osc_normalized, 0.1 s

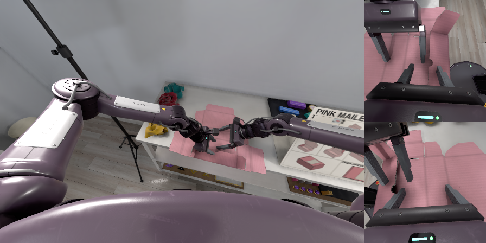R 435 -207 18, 16 63 -76, 97 -25 0, 103. L 378 -155 36, -4 -62 -78, -96 25 -15, 58. Base. Head 0 54. Camera 122 -1 611, 58 0 -81, 0 -100 0

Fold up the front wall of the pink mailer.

[0.000, 0.000, 0.000, 0.000, 0.000, 0.000, -0.89, 0.000, 0.000, 0.000, 0.000, 0.000, 0.000, -0.03, 0.000, 0.000, 0.000, 0.000, 0.000]
